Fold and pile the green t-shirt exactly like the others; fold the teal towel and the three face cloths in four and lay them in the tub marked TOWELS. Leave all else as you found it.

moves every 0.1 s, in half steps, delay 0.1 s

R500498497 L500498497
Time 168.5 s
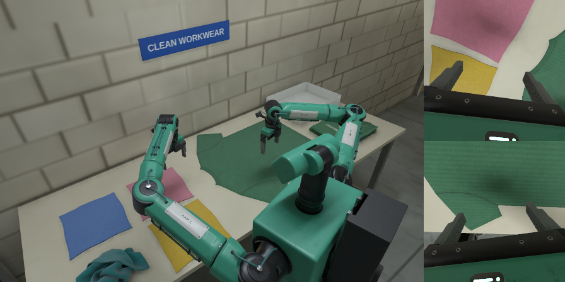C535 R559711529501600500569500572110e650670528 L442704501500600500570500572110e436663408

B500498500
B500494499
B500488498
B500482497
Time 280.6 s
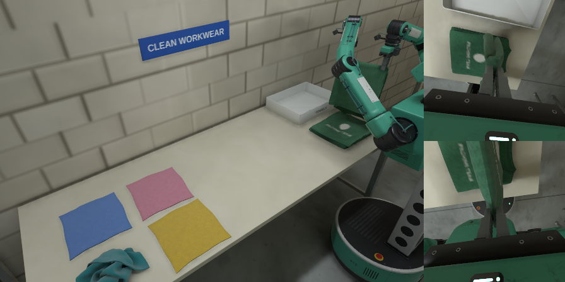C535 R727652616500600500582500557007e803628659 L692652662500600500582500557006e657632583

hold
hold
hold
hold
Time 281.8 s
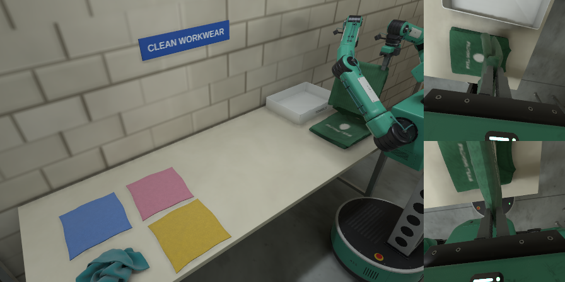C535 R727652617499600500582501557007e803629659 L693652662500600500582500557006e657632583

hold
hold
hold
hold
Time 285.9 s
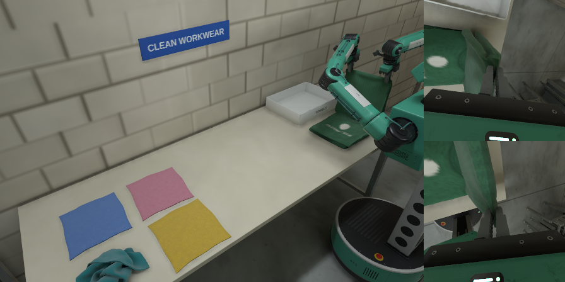C535 R742673624530593520577464552007e814612641 L708673669529594520577465553006e643647585

R457540465e435488497 L457538465502500499500
R456540463e431490496 L456540466
R455542464e427494494 L455540464
R455542464502500499500e424496493 L455542464500500497500
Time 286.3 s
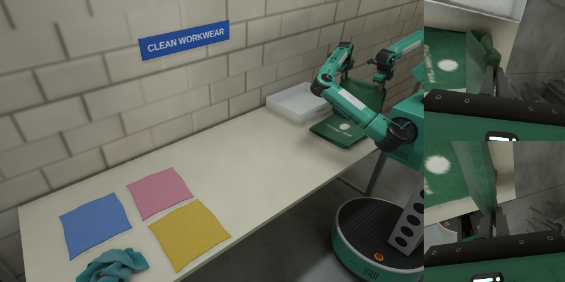C535 R733682617530593520577464552007e801609640 L698682663530593521577464552006e631651578

R456544463e421498490 L455544464
R453544463499500498500e421500490 L455544464
R453546463e420504488 L455546464
R457544465 L457544467502502499500
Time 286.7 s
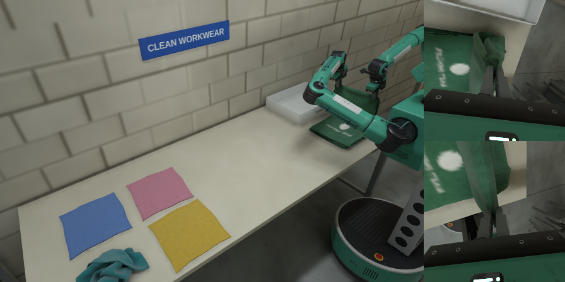C535 R722692610531593521577463552007e784608637 L688692655531593521577463552006e620658570

R476526478 L474526480
R494508492 L491506492500500500500
hold
hold
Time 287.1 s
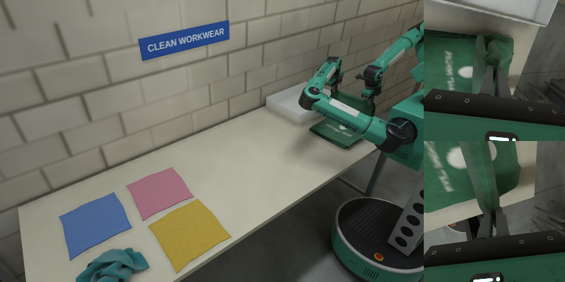C535 R717697606531593521577463552007e774609636 L683697652531593521577462552006e614662565

hold
R500498497502500499500
hold
L501498502
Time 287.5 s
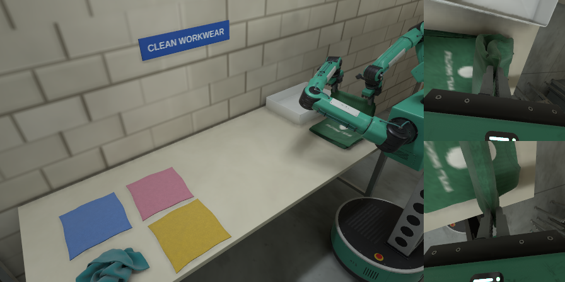C535 R718697607531593521577462552007e774609636 L683697652531593521577462552006e614662565

hold
hold
hold
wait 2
R482520483 L483520485e485512484
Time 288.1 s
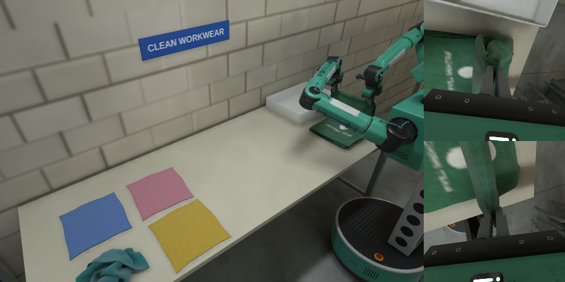C535 R718697606531593521577462552007e774609635 L683697653531593521577462552006e614662565

R464540470 L462540471502500499500e469522463
R452548461500500497500 L450550465
R453548463e423518479 L453546466
R459548466e426518476 L459546466
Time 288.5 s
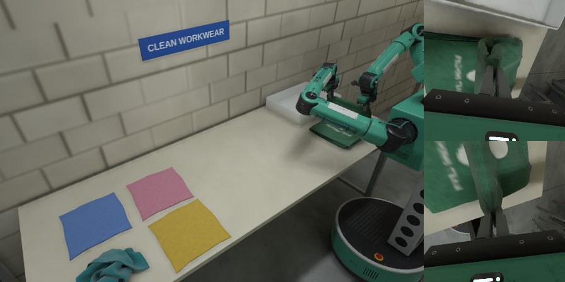C535 R709705601532592521577461551007e763611633 L675705647532592522577461551006e609666559

R461548467500500500500 L461546467502500499500
R463546468 L461548469
R463548468502500499500 L460548471
R464546470 L464546473
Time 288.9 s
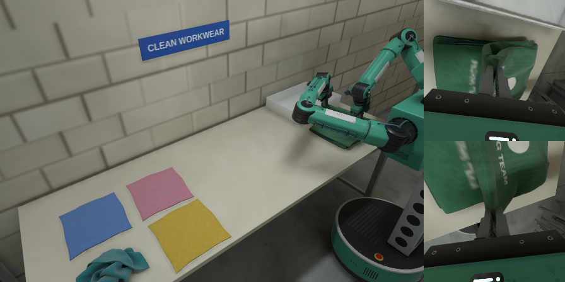C535 R699717594533592522576460551007e744617626 L665717640533592522576460551006e601674547

R467546470e443530476 L466544473502500499500
R468544472e448530475 L468542475
R469542473499500498500e450532478 L469542476
R472540476e452534481 L472542476500500500500
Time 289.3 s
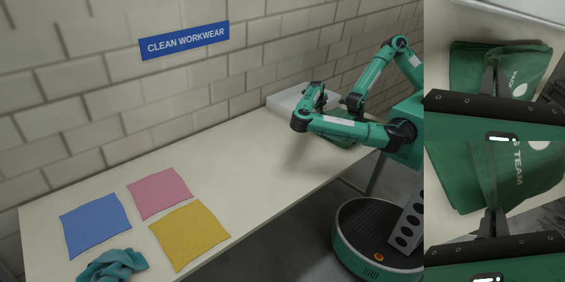C535 R692726589534591523576459551007e735622622 L658726635534591523576459551006e598679540

R474540477500500500500e455544497 L473540478
R476538478e456556512 L475538481502500499500
R478536482500500500500e459562516 L477536483
R481534485e463562518 L479536483
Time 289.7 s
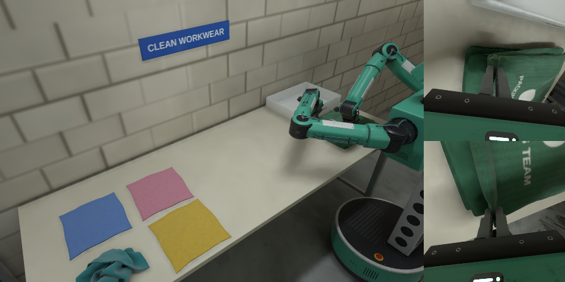C535 R686735584534591523575459551007e726631621 L652735631534591523576458550006e596684533

R483534485e466564519 L483534485
R486532485500500500500e471562518 L486530488500500500500
R490528490e475558517 L487528490
R495516494500500500500e486538511 L492518493
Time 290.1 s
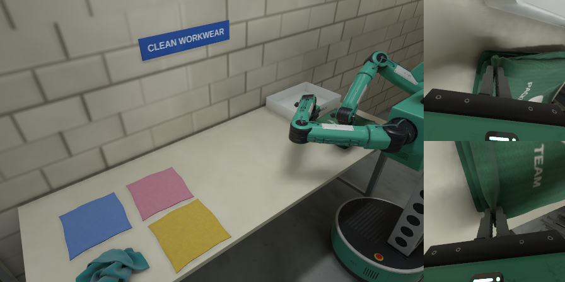C535 R682742582535591524575458551007e719643624 L648742628535591524575458550006e594688529

R499508496500500500504e494518505 L499510496500500500500
hold
hold
R503504500498500501504
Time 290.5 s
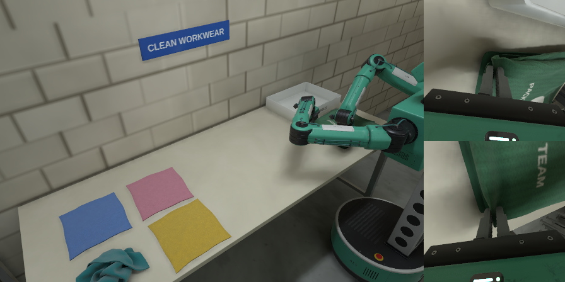C535 R681743581536590525575457550009e717647625 L647743627536590525575457550007e594689527

hold
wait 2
R503494500498500501521e504506512 L502500499497500502524
R502488499e506510518 L499492498
R500482500e505512519 L499488498
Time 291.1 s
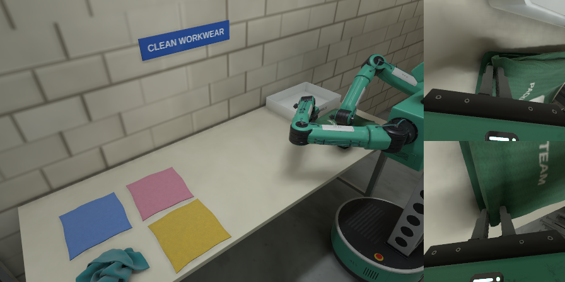C535 R681743581536590525574457551029e717648625 L647743627536590524575457550012e594689527

R500482497e502512516 L502480499
R498480497 L499476496
R495474494 L494472492
R491464492 L490464490
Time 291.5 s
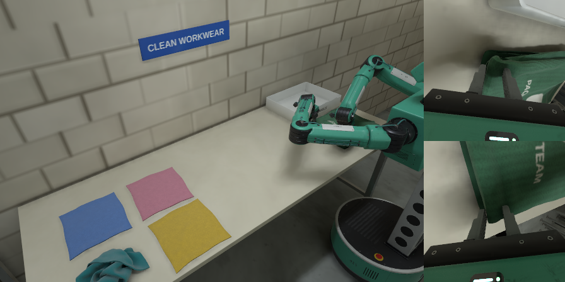C535 R680739580535590524575457551030e717649628 L646739627535591524575458550031e594687526

R487456490500502503500 L486456488
R487452490495502509500 L482452486493500508500e499472493
R488450491488500517500 L479448483488500517500e505456509
R488442491484500522500 L475440481484500525500e508448517
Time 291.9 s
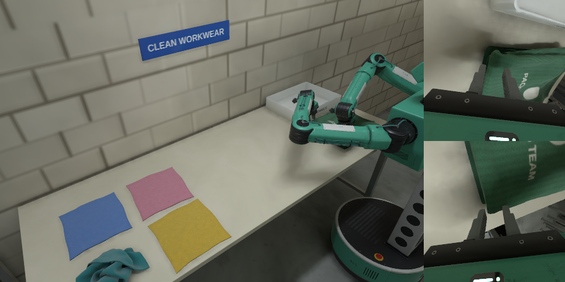C535 R677731578533592522576460551030e719646628 L643731624533592522576460551031e594684524

R484434489482500526500 L467432477481500528500e509444515
R481430489481500528500 L456430473479500529500
R481432492479500529500 L450432471479500529500
R484440495482500526500 L449444474482500526500
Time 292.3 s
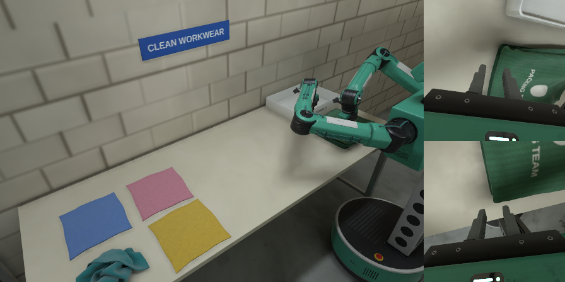C535 R674718576515598511581482555030e727641634 L635718619515598510582482555031e596672527

R486452498486500521500e531488524 L456456479488500520500
R492472499e517494512 L475474487493500511500
R499490498497500502500 L491490495496500505500
hold
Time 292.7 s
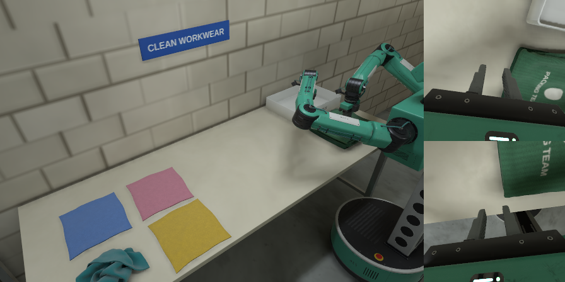C535 R670708576500600501583499556030e734638640 L626708615501600501583499556031e597666527

hold
R504498499
hold
R504498499 L504498499
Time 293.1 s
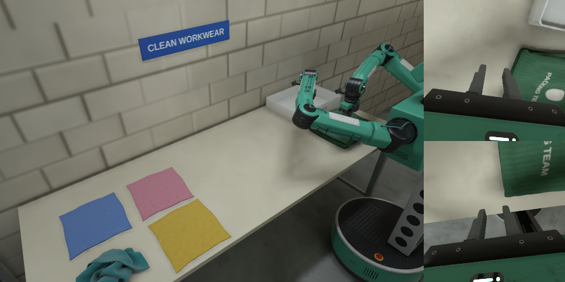C535 R670708575500600500583500556030e734638640 L626709615500600500583500556031e597665527

R507500502 L507498499
hold
hold
hold
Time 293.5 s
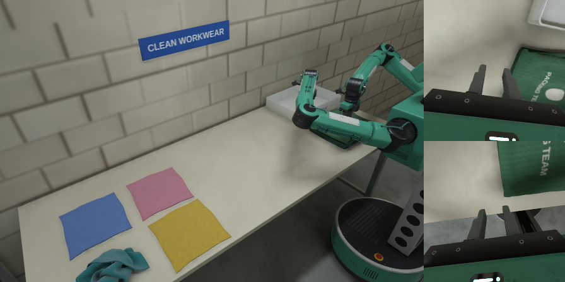C535 R671708576500600500583500556030e735638640 L626709615500600500583500556031e597665527

hold
B500501500
B500504500
B500508500
B499511500
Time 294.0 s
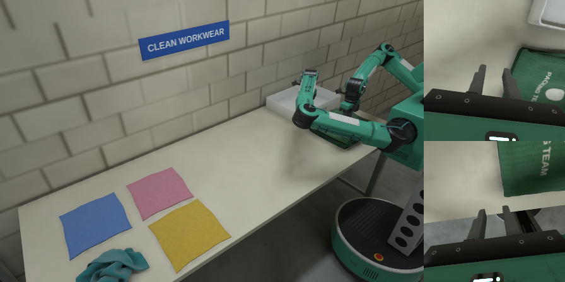C535 R670708576500600500583500556030e734638640 L626708615500600500583500556031e597665527

B499515500
B499519500
B499522499
B499525499
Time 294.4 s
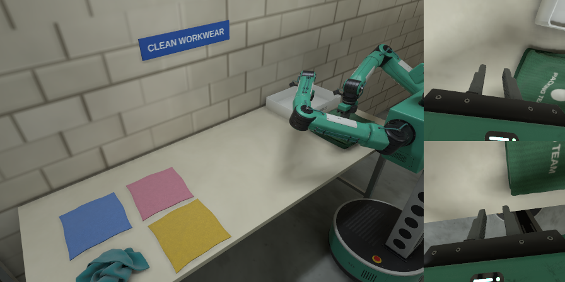C535 R665708572500600500583500556030e729638636 L621708611500600500583500556031e592665523

B499529500
B498533500
B498536499
B498539499
